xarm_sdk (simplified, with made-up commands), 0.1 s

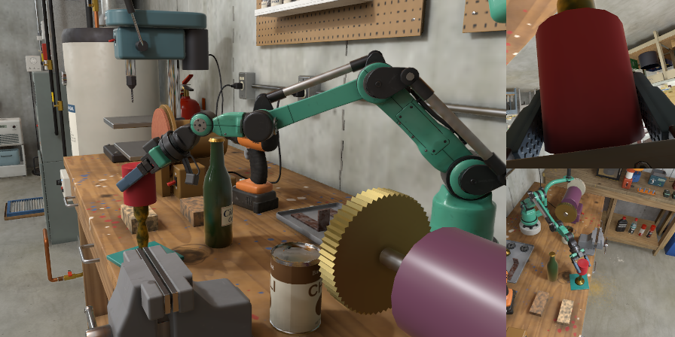R 571 -31 161, 79 -5 -61, 6 100 0, 60. Camera 207 738 376, 17 -96 -23, -98 -18 0
arm.set_servo_cartesian([570.8, -31.0, 160.8, -179.7, 52.3, 176.8])
arm.set_gripper_position(672)

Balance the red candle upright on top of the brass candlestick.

arm.set_servo_cartesian([571.0, -31.0, 159.0, -179.8, 52.1, 176.6])
arm.set_gripper_position(850)
